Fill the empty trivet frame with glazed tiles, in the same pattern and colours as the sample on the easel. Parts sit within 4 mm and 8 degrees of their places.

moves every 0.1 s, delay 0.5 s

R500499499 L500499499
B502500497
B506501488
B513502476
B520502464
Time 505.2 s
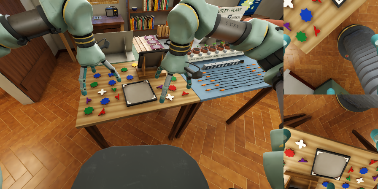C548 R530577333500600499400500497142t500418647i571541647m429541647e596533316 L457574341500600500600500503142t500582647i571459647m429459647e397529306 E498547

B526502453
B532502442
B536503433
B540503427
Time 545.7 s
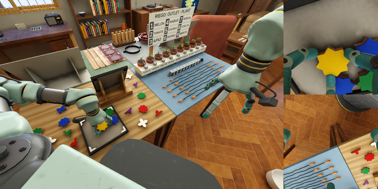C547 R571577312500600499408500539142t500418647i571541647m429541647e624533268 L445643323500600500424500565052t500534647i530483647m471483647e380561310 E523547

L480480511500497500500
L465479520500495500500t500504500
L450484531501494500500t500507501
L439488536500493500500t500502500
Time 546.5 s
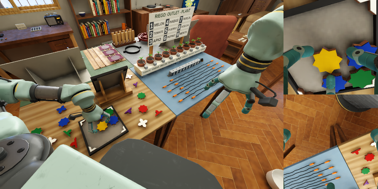C547 R571577312500600499408500539142t500418647i571541647m429541647e623533268 L438637327500600500422500563067t500541646i536479647m464479647e374556303 E523547

L430498541500491501500
L430498541500491501500
L430498540501491500500
L431498540501491500500
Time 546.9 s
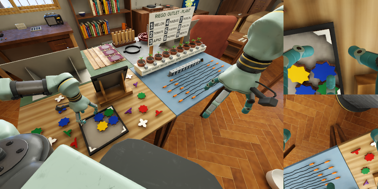C547 R571577312500600499408500539142t500418647i571541647m429541647e624534268 L418635340500600500417501556068t500542646i536479647m464479647e370552293 E523547

L431499540501491501500
L432502540501491501500
L437506536501492501500
L444510532501492501500e527515543
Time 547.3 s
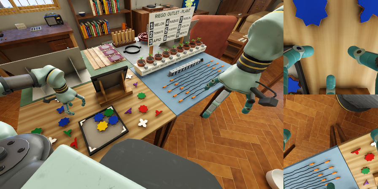C547 R571577312500600499408500539142t500418647i571541647m429541647e624534268 L395635354500600499412501547067t500542646i536479647m464479647e370552293 E523547

L457513524
L470514518501496501500
L483510510
hold
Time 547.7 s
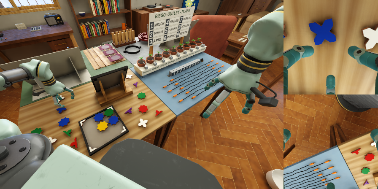C547 R571577312500600499408500539142t500418647i571541647m429541647e624534268 L373636367501600500408501538067t500542646i536479647m464479647e374555301 E523547

hold
hold
hold
hold
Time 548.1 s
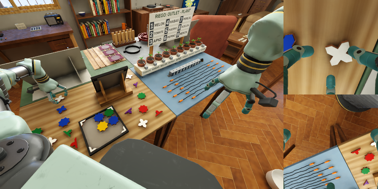C547 R571577311500600499408500539142t500418647i571541647m429541647e624534267 L360641375501600500405501532067t500542646i536479647m464479647e382560312 E523547

hold
hold
hold
hold
L502503497t500495500i495502500m504502500
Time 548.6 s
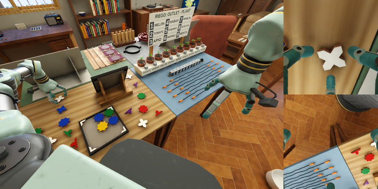C547 R571577311500600499408500539142t500418647i571541647m429541647e624534267 L358642376500600500405500532067t500542646i536479647m464479647e383561313 E523547

L502508497
L502508497t500495500i495502500m504503500
L501505498t500495500i495503500m505503500
Lt500495500i496503500m505503500
Lt500495500i496503500m505502500
Lt500501500i500501500m505502500
Lt500497499i496503499m504502499
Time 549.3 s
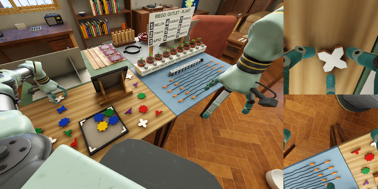C547 R571577311500600499408500539142t500418647i571541647m429541647e624534267 L358644376500600500405500532059t500537647i532481647m467481647e383562313 E523547

Lt500494498i491505497m507505497
Lt500489497i487507495m511506496
hold
Li488507496
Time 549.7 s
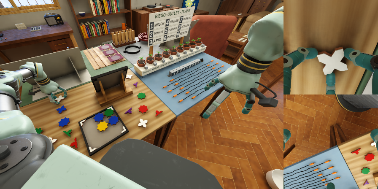C547 R571577311500600499408500539142t500418647i571541647m429541647e624534267 L358645376500600500405500532052t500534647i530483647m471483647e384562313 E523547

L503493497
L506484496500499500500
L515477491500498500500
L528473485500497500500
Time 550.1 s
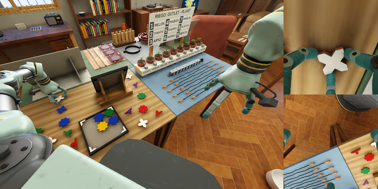C547 R571577311500600499408500539142t500418647i571541647m429541647e624534267 L358645376500600500405500532050t500533646i529483646m472484646e384562313 E523547

L542475477500496500500
L556480471500495500500
L565487467500494500500
L570493465500494500500
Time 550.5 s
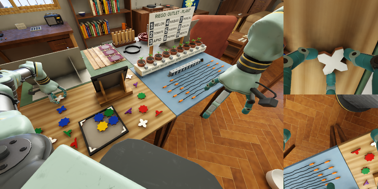C548 R571577311500600499408500539142t500418647i571541647m429541647e624534267 L360642375500600500405500531050t500533646i529483646m472484646e381560311 E523547

L572496464500494500500
L573498464500495499500
L573498465499495499500
L573498465499494499500
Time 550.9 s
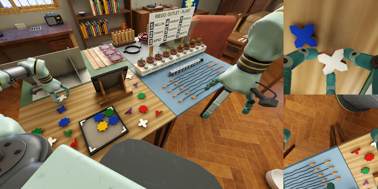C547 R571577311500600499408500539142t500418647i571541647m429541647e624534268 L375636367499600500404499526050t500533646i529483646m472484646e373554300 E523547

L573498466499493499500
L573498467500492499500
L573499468500491499500
L573500468500489500500
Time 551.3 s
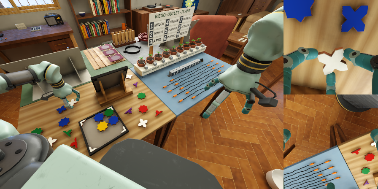C547 R571577312500600499408500539142t500418647i571541647m429541647e624534268 L398635356499600501402499520050t500533646i529483646m472484646e371553295 E523547

L571501470500488500500e523510538
L566503472500487500500e526510539
L555504477500488499500e526510535
L541506482500490499500i489508496
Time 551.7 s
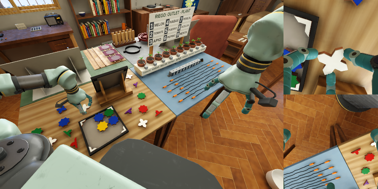C547 R571577312500600499408500539142t500418647i571541647m429541647e624534268 L421635346500600500401500512050t500533646i529483646m472484646e373554299 E523547

L526506488500493499500
L514504493
hold
hold
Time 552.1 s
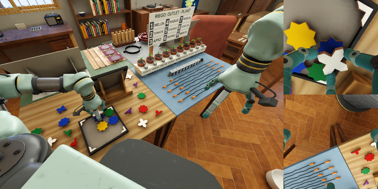C547 R571577312500600499408500539142t500418647i571541647m429541647e624533268 L442636337499600500400499499050t500533646i529483646m472484646e380557311 E523547

hold
L500501499500501500500
L500503499
L500504499
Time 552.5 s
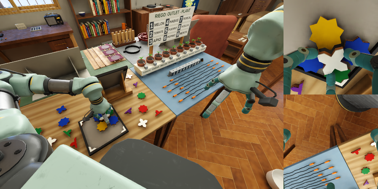C547 R571577311500600499408500539142t500418647i571541647m429541647e623533268 L449638334500600500400500493050t500533646i529483646m472484646e384559315 E523547

L500504499
L501503499
L501502498
L501501498
hold
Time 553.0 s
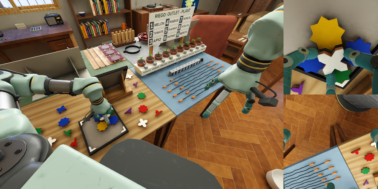C547 R571577312500600499408500539142t500418647i571541647m429541647e623533268 L449639334500600500400500493050t500533646i529483646m472484646e384560315 E523547

hold
L500497499
L500495499
L500494499
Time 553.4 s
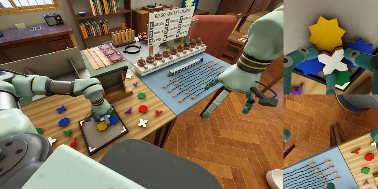C547 R571577312500600499408500539142t500418647i571541647m429541647e624533268 L449640334500600500400500493050t500533646i529483646m472484646e384560315 E523547

hold
hold
hold
hold
L500500499
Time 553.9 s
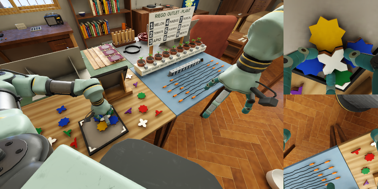C547 R571577312500600499408500539142t500418647i571541647m429541647e624533268 L449640334500600500400500494050t500533646i529483646m472484646e384560315 E523547

L500502499
L500503498
L501503498
hold
hold
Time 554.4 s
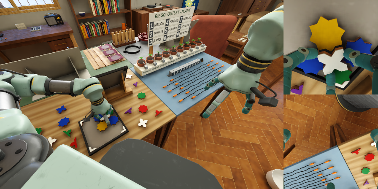C547 R571577311500600499408500539142t500418647i571541647m429541647e624533268 L449639334500600500400500494050t500533646i529483646m472484646e384560315 E523547

hold
L500497499
L500495499
L500494499
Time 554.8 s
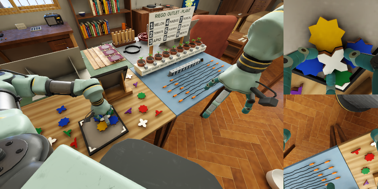C547 R571577312500600499408500539142t500418647i571541647m429541647e624533268 L449640334500600500400500493050t500533646i529483646m472484646e384560315 E523547

hold
hold
hold
hold
L501500499
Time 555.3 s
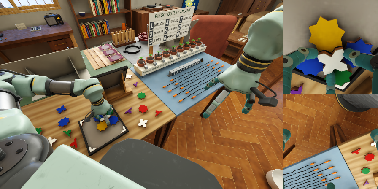C547 R571577312500600499408500539142t500418647i571541647m429541647e624533268 L449639334500600500400500494050t500533646i529483646m472484646e384560315 E523547

L501502499
L501503499
L501503499
L500501498
hold
L500500497
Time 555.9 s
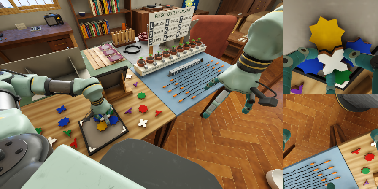C547 R571577312500600499408500539142t500418647i571541647m429541647e624533268 L449639334500600500400500494050t500533646i529483646m472484646e384560315 E523547

L501500498
L502500499
L502500500
L501500501
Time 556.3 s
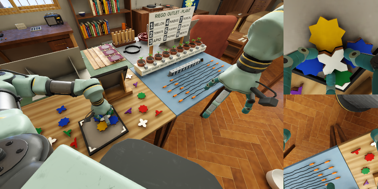C547 R571577312500600499408500539142t500418647i571541647m429541647e623533268 L449640334500600500400500493050t500533646i529483646m472484646e384560315 E523547

hold
L499500500
L498500499
L499500499
L500500498
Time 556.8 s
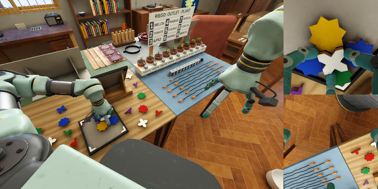C547 R571577312500600499408500539142t500418647i571541647m429541647e624533268 L449640334500600500400500493050t500533646i529483646m472484646e385561315 E523547

hold
hold
hold
L501497498
L501495498
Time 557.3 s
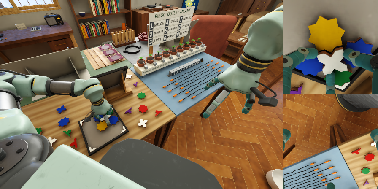C547 R571577312500600499408500539142t500418647i571541647m429541647e623533268 L449640335500600500400500493050t500533646i529483646m472484646e384561315 E523547

L501494498
hold
hold
L500498499
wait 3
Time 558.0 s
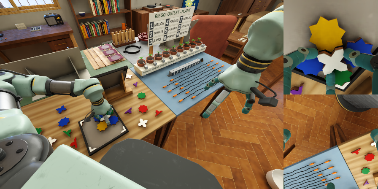C547 R571577312500600499408500539142t500418647i571541647m429541647e624533268 L449639334500600500400500494050t500533646i529483646m472484646e384560315 E523547

hold
L500499499
Li489507497m509506497
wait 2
L502494501
L505490505500501500500i488508496
L513485514500502500500
L521484523500503500500
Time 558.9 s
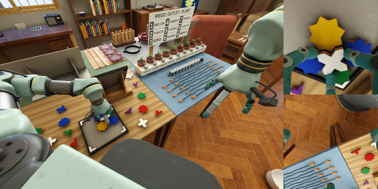C547 R571577311500600499408500539142t500418647i571541647m429541647e624533268 L449639334500600500400500494050t500533646i529483646m472484646e384560315 E523547

L528484531500504500500
L529487534500504500500
L525490529
L518493520
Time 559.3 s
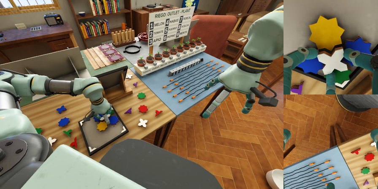C547 R571577312500600499408500539142t500418647i571541647m429541647e624533268 L449638335500600500400500494050t500533646i529483647m472484646e385560316 E523547

L510495510
L505497504501501500500
hold
hold
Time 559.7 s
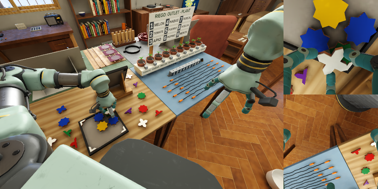C547 R571577312500600499408500539142t500418647i571541647m429541647e623533268 L457634345500600500400500498050t500533646i529483647m472484646e393560324 E523547

hold
hold
B500499505
L500498498 B501498513
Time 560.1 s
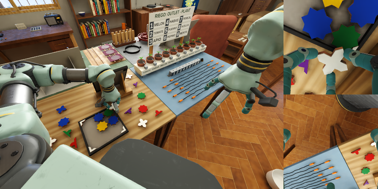C547 R571577311500600499408500539142t500418647i571541647m429541647e623533268 L461633349500600500400500499050t500533646i529483647m472484646e396560326 E523547

Le503498502 B502496524
B503495534
B504493544
B505492553
B506490561
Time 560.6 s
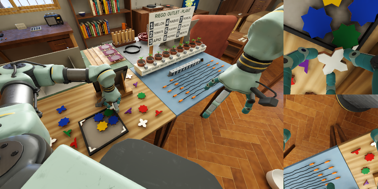C547 R571577311500600499408500539142t500418647i571541647m429541647e623533268 L461633349500600500400500499050t500533646i529483647m472484646e395560325 E523547

B507490568
B507489574
B507488579
B508487583
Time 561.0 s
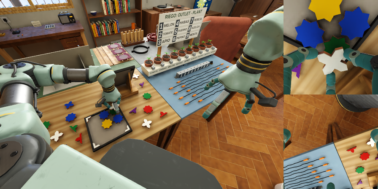C547 R571577311500600499408500539142t500418647i571541647m429541647e623534270 L461633349500600500400500499050t500533646i529483647m472484646e394560324 E523547

B508487585
B508487586
B508487586
B508487585
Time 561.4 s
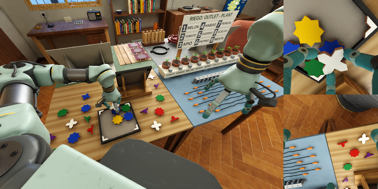C547 R571578311500600499408500539142t500418647i571541647m429541647e623534271 L461633349500600500400500499050t500533646i529483647m472484646e393560323 E523547

B508487582
B508488578
B507489573
B506490567
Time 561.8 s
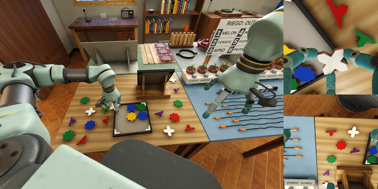C547 R571577311500600499408500539142t500418647i571541647m429541647e623534272 L461633349500600500400500499050t500533646i529483647m472484646e393560323 E523547

B505491559
B505492551
B504494542
B503495532
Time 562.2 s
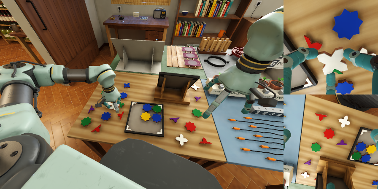C547 R571577311500600499408500539142t500418647i571541647m429541647e623534271 L461633349500600500400500499050t500533646i529483647m472484646e394560324 E523547

B502497522
B501498512
hold
hold
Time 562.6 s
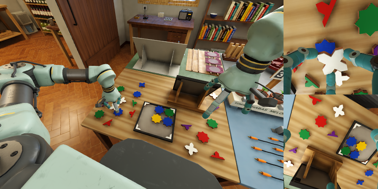C547 R571577311500600499408500539142t500418647i571541647m429541647e623534269 L461633349500600500400500499050t500533646i529483647m472484646e395560325 E523547

hold
hold
Rt500501500i499500500m501500500
R500500499500499500500t500509500i492496500m508496500
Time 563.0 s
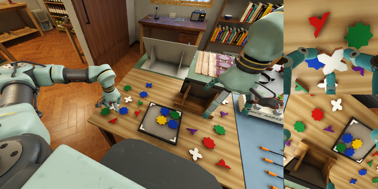C548 R571577311500600499408500539142t500418647i571541647m429541647e623534267 L461633349500600500400500499050t500533646i529483647m472484646e396560326 E523547

R498502500500498500500t500512500i490494500m510494500
R495507503500494500500t500511500i491494500m509494500
R492512507500490500500t500508499i491495499m509495499
R488518511501485500500t500506500i491495500m509495500
R485522514501482500500t500505500i491495500m509495500
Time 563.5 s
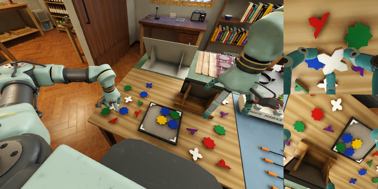C547 R571577311500600499408500539142t500420647i569540647m431540647e623534268 L461633349500600500400500499050t500533646i529483647m472484646e396560326 E523547

R484525515501480500500t500506500i490494500m510494500
R484525516501480500500t500507500i490494500m510494500
R484525516501480500500t500508500i490494500m510494500
R484525516501480499500t500508500i490494500m510494500
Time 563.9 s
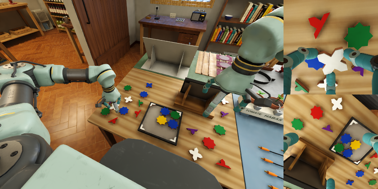C547 R569581314500600499405500531115t500434647i556532647m444532647e622535270 L461633349500600500400500499050t500533646i529483647m472484646e396560326 E523547

R484525515501480499500t500508500i491495500m509495500
R483525515501480499500t500508500i496498500m504498500
R483525515501479500500t500508500i496498500m504498500
R483525516501479500500t500510500 Lm509504497
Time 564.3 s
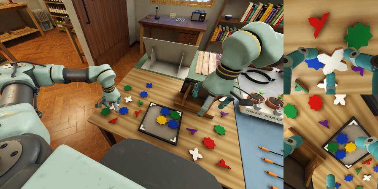C547 R563589319500600500400500509092t500441647i545526647m455526647e618539275 L461633349500600500400500499050t500533646i529483647m472484646e396560326 E523547

R484526516501480499500t500507499i488493497m512493497
R484525516502480499500t500502500i499499500m501499500
R484525515501480499500t500506499i494496499m506496499
R483525515501480500500t500502500i505503501m495503501
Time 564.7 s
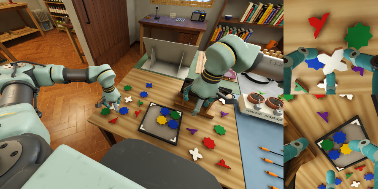C547 R558598325501600501401501487075t500451647i538522647m462522647e613543281 L461633349500600500400500499050t500533646i529483647m472484646e396560326 E523547

R484525515501480499500
R483525516501480499500
R484525516501480499500
R484525516501480499500
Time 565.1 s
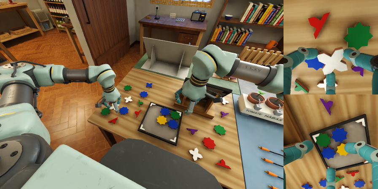C548 R553606330502600502407502464062t500458646i532518646m468518646e607547286 L461633349500600500400500499050t500533646i529483647m472484646e396560326 E523547

R484525516501479499500
R483526515501479499500
R484527516501480499500
R484530515501480499500
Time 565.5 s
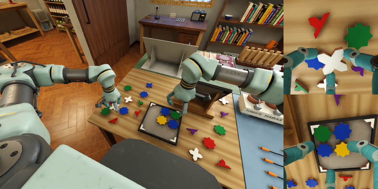C548 R547615336502600502417503445065t500460646i535520646m465520646e601551290 L461633349500600500400500499050t500533646i529483647m472484646e396560326 E523547

R485533514501481499500
R487533512501483499500
R490531509501487499500
R493525506501491500500
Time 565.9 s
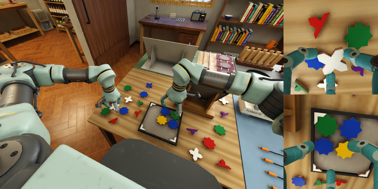C548 R542623341503600503432504427065t500460646i535521646m465521646e594555294 L461633349500600500400500499050t500533646i529483647m472484646e396560326 E523547

R496516503
hold
hold
hold
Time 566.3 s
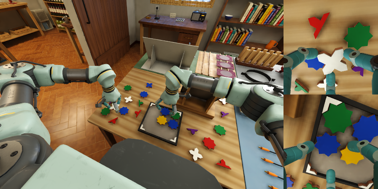C548 R538634346503600504447505415066t500460646i535521646m465521646e587561297 L461633349500600500400500499050t500533646i529483647m472484646e396560326 E523547

hold
hold
hold
R501498497
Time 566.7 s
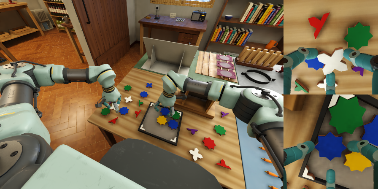C548 R537639347503600505451505413066t500460646i535521646m465521646e585564297 L461633349500600500400500499050t500533646i529483647m472484646e396560326 E523547

hold
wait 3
R502504500t500504500i496497500m504498500
R504509501
R504510501t500504500m504497500
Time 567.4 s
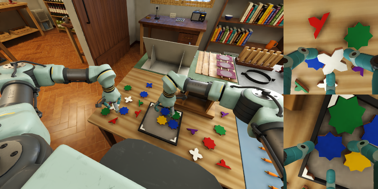C548 R537638347502600505451505413066t500460646i535521646m465521646e586564297 L461633349500600500400500499050t500533646i529483647m472484646e396560326 E523547

R503507500t500504500i496498500m504497500
Rt500501500i498499500m502499500
Rt500504500i494497499m506497499
Rt500501500i498499500m502499500
Rt500504500i495497499m506497499
Rt500503499i496498499
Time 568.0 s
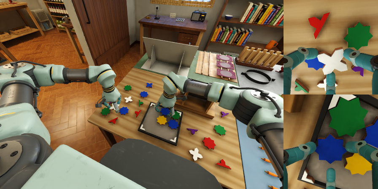C548 R537641347502600505451505413057t500464646i532518646m468518646e585566297 L461633349500600500400500499050t500533646i529483647m472484646e396560326 E523547

Rt500500501i500501500m499500500
Ri502502501
Rt500498501m497502501
Rm498501501
